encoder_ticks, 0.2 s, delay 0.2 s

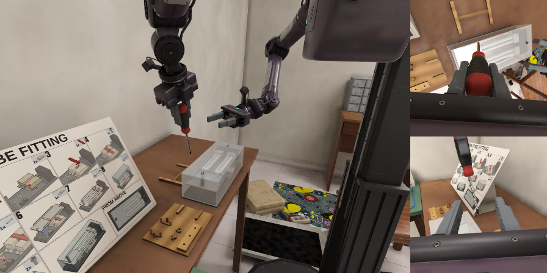R joints 45 51 -120 104 49 12 -138, 388 -31 222, 56 82 -8, 82 -56 11, 49. L joints 97 52 -115 109 -49 11 -58, 451 125 273, 0 -42 -91, -43 -82 38, 29. Torso joints 917. Base. Camera 216 727 454, 25 -90 -35, -96 -27 2
2555,2628,685,3232,2600,2181,473,49,3147,2636,741,3285,1490,2178,1389,29,917,0,0,2048

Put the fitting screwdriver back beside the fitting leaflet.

2494,2471,736,3087,2682,2240,406,49,3147,2636,741,3286,1490,2178,1388,20,917,0,0,2048
